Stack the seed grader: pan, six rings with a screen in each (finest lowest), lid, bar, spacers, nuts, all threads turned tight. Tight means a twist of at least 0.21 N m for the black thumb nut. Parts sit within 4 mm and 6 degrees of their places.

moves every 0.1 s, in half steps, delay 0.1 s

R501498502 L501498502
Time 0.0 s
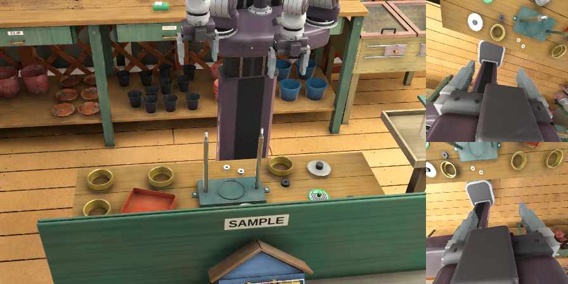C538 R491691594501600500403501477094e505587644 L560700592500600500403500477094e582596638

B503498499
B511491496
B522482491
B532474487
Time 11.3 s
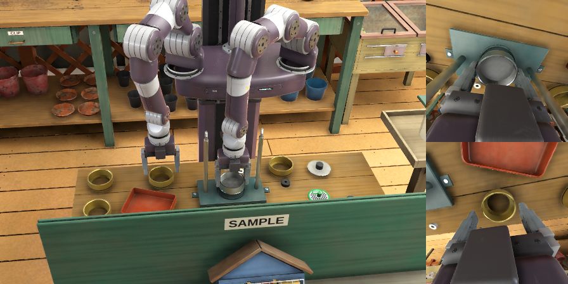C538 R460780566501600501401501488094e454654553 L519782554501600501401501488083e526655563

hold
hold
R501500502 L503500501
R497510504 L501510502
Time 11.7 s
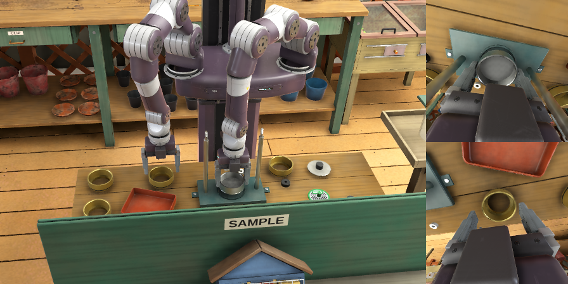C538 R461780566501600501401501488094e454654553 L519782554501600500401501488083e526655563

R495520504 L499522503
R495526504 L499522503
R499528503 L501518502
R501526502 L501508502
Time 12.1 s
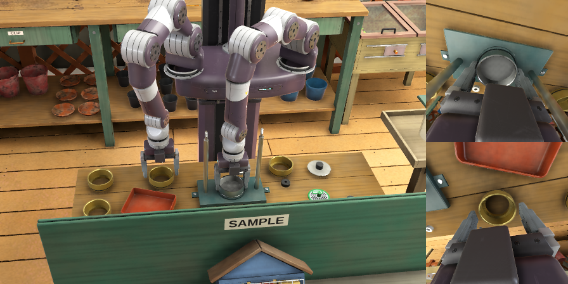C538 R460786567501600501401501488094e452660552 L519786554501600501401501488083e525660562

R503520501
R501510502
R502502504
hold
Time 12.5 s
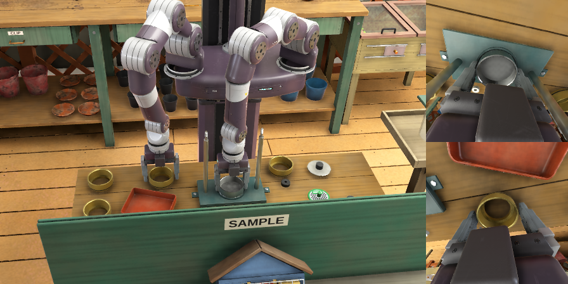C538 R460789567501600501401501488094e452663552 L519786554501600500401501488083e525660562

hold
R502498499498500501479 L504504503500500500511
hold
R501498502
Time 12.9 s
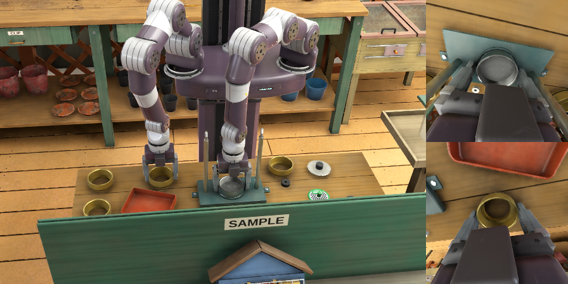C538 R460789567501600500401501488083e452663552 L519787554501600501401501488094e525660562

hold
R502494504 L501494502
R501480502 L501478502
R502462499 L502462499
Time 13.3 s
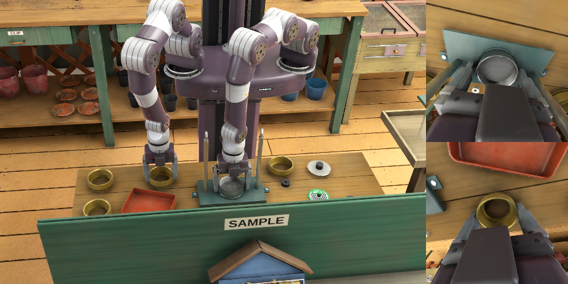C538 R460787567501600500401501488083e452662552 L519785554501600501401501488094e526659562

R506444490501502502500 L504450485498498501500
R509440482 L507450472500496500500
R508458485e521454521 L507466477e513478496
Re514478538
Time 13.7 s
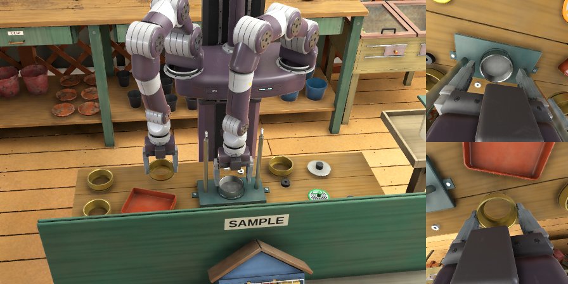C538 R461777564500600500401500489083e457650555 L520776549501600501401501487094e529651562

Re512492543
R499498503
hold
R504496498 L504498498499498503460
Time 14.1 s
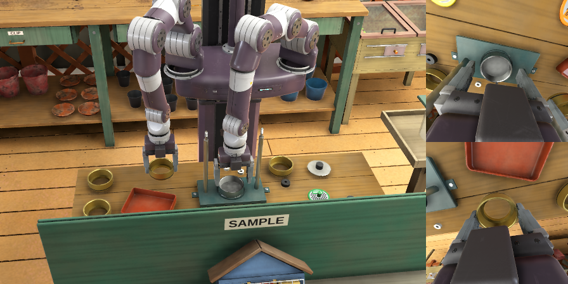C538 R460777564500600500401500489083e457650555 L519776549501600501401501487094e529651562

R516492468500502500500 L518494464498494501460
R527486432500504500500 L536490427500490500460
R540486408 L557494410500486500482
R545490400 L573500416500486500500
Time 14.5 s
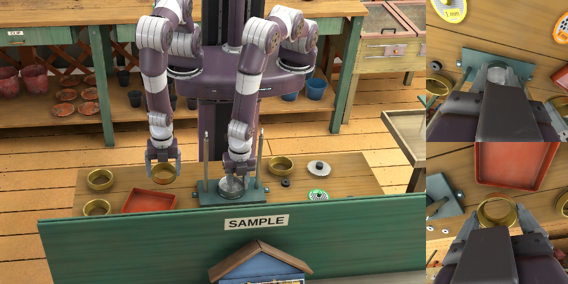C538 R465775552500600501400500491083e466647552 L526775537500600501402500480036e537651556

R548494401 L584500426499488498500
R551498402 L593498435499490498500
R555498402 L600494458497496499500
R561496402 L608492484497504499500
